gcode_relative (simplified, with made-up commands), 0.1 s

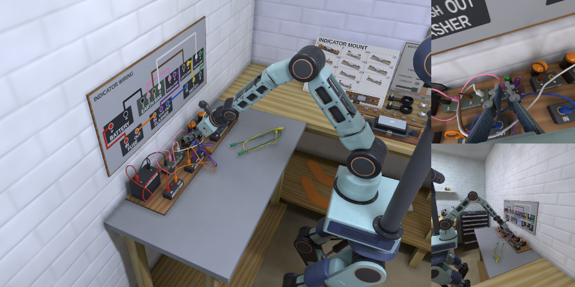R 718 -76 79, 69 -4 -72, -5 -100 0, 11. Base. Camera 147 967 1009, 31 -71 -63, -92 -40 0

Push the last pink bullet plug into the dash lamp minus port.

G91 G1 X0.0 Y0.0 Z0.0 A0.0 B0.0 C0.0 S0.0
